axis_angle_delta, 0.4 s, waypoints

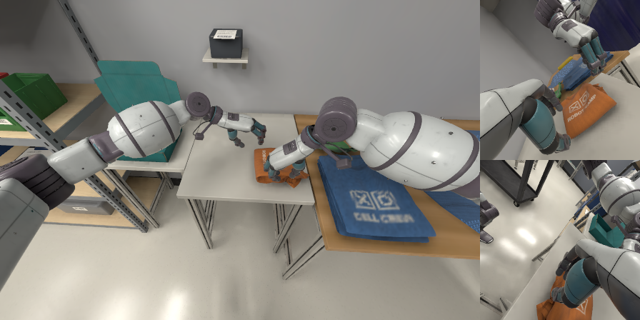R 582 -152 102, 17 -20 -96, 3 98 -19, 28, tips 21 34 153, 30 82 154, 6 82 154. L 752 -42 97, 16 -37 -92, 5 93 -37, 56, tips 22 -20 153, 30 -96 154, 6 -96 154. Base. Head 0 48. Camera 217 0 584, 67 0 -74, 0 -100 0

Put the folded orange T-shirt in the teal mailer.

right position: 1.9 3.8 0.0; rotation: -0.90 -0.41 -0.14 4.2; gripper: 3.5; thumb: 0.0 -0.5 0.0; index: 0.0 0.3 0.0; middle: 0.0 0.3 0.0
left position: 0.1 0.0 0.1; rotation: 0.86 0.10 -0.49 0.2; gripper: 5.6; thumb: 0.0 -0.1 0.0; index: 0.0 0.0 0.0; middle: 0.0 -0.1 0.0
base: 0.0 0.0 0.0
